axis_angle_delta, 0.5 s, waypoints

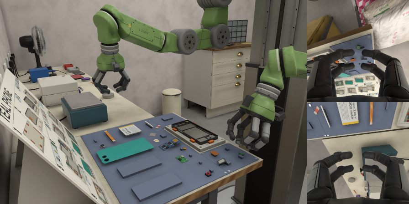R 540 -225 132, -2 -21 -98, 100 -8 0, 21, tips 18 -18 130, 18 18 130, -18 18 130, -18 -18 130. L 317 178 32, 50 -5 -86, 30 95 12, 15, tips 18 15 131, 18 -15 131, -18 -15 130, -18 15 131. Base. Camera 788 562 359, -45 -84 -32, -88 48 -4

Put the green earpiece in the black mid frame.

right position: 0.1 0.0 0.0; gripper: 1.7; thumb: 0.0 0.1 0.1; index: 0.0 0.0 0.0; middle: 0.0 0.1 0.0; ring: 0.0 0.0 0.0
left position: 1.0 0.0 -2.0; rotation: 0.73 0.60 0.32 1.6; gripper: 0.5; thumb: 0.0 -0.5 -0.1; index: 0.0 0.5 0.0; middle: 0.0 0.5 0.0; ring: 0.0 -0.5 0.0
base: 0.0 0.0 0.0
